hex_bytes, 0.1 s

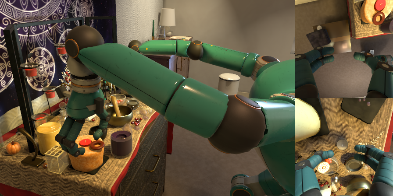R -57 455 1179, 0 100 1, 86 0 -51, 46, tips 0 -32 129, 12 31 130, -12 31 130. L -135 314 462, -8 100 6, 52 -1 86, 43, tips 0 31 130, 12 -29 131, -12 -30 131. Camera 517, 0 39 92, 100 -1 0

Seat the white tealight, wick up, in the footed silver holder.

7F87F484A800800800A27800800800800800800800800800800800800800800800A91800800800800800800800800800
